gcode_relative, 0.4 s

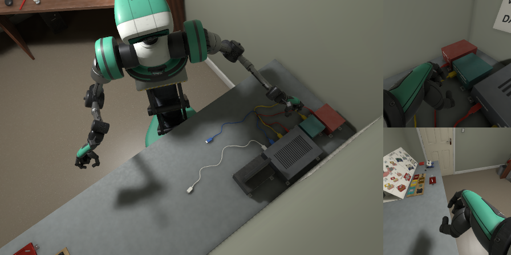R 455 -405 242, 64 -2 -76, -5 -100 -1, 14, tips 18 27 106, 17 68 108, 6 43 74, -10 40 66, -21 39 60. L 340 681 74, 46 13 -88, 26 -97 -1, 19, tips 16 -23 107, 17 -71 108, 6 -43 73, -10 -40 65, -21 -38 58. Base. Camera 869 69 1465, -38 3 -92, 20 98 -6

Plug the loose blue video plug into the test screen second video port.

T1 G91 G1 X0.0 Y0.0 Z0.0 A0.0 B0.0 C0.0 S14.0
T2 G91 G1 X4.1 Y-94.6 Z11.8 A-0.1 B-0.3 C-17.4 S19.3
T2 M100 (middle) 0.0 0.6 1.3
T2 M100 (ring) 0.0 -1.4 1.3
T2 M100 (little) -0.1 -0.8 1.8
